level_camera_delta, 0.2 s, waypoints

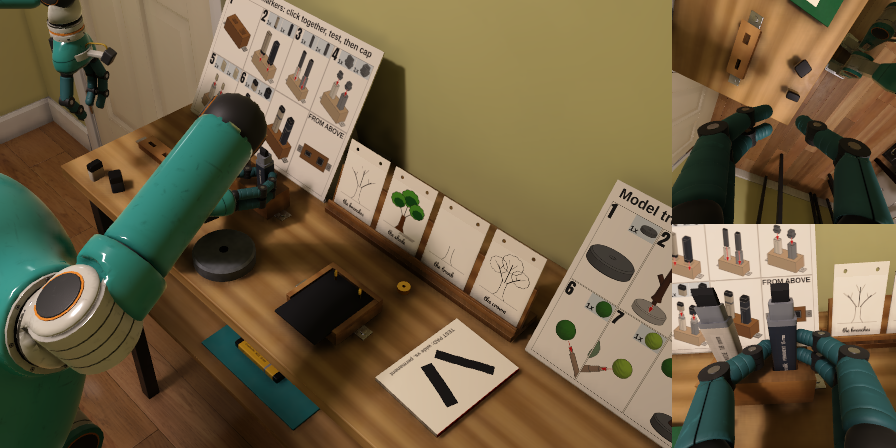R -128 909 1101, 72 16 68, 68 0 -73, 21, tips 0 -19 145, 12 19 146, -12 19 146. L -452 822 1202, 1 100 0, -35 1 -94, 25, tips 0 22 146, 12 -21 147, -12 -21 146. Base. Camera 980, 0 68 73, 100 -1 0

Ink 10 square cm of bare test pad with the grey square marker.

R500500500500500500502t500498500i500502500m500502500 L508516489502522499512t500506500i500493500m500493500 B500500500
